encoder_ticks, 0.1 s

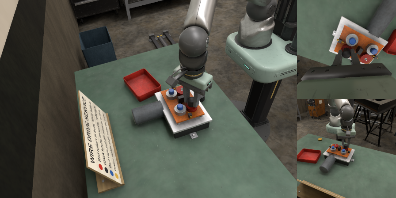R joints -10 36 33 92 -22 59 20, 500 305 104, 0 0 -100, 51 -86 0, 26. Torso joints 505. Camera 727 765 648, -13 -69 -71, -95 30 -12
1933,2455,2429,3097,1795,2716,2274,26,505

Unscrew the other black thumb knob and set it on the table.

1984,2477,2507,3097,1739,2733,1979,0,505
